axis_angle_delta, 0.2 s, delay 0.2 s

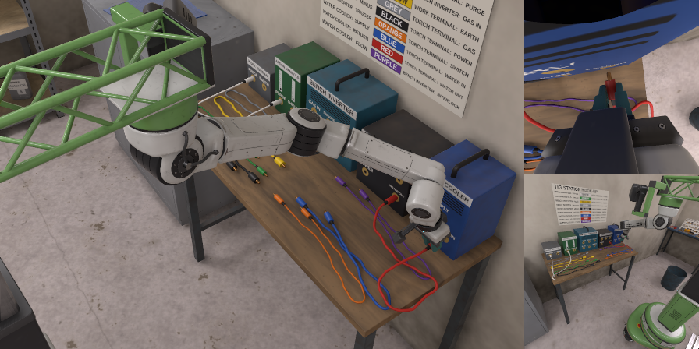R 909 -287 884, 36 -3 -93, -9 -100 0, 16. Base. Camera -56 -800 2085, 45 58 -68, 78 -63 -2

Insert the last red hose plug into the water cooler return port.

position: 1.5 -0.2 0.1; rotation: -0.60 0.42 0.68 0.1; gripper: 0.0
base: 0.0 0.0 0.0
